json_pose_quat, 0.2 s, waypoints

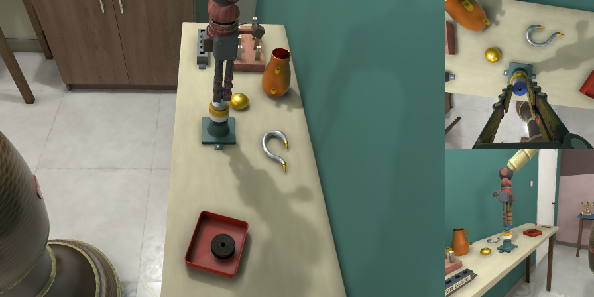R 700 1 165, 0 0 -100, -25 -97 0, 33. Camera 374 -631 799, 30 55 -78, 90 -43 4
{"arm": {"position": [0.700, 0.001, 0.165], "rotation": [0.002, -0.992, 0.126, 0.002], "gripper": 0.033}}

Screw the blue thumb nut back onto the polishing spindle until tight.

{"arm": {"position": [0.700, 0.000, 0.161], "gripper": 0.023}}
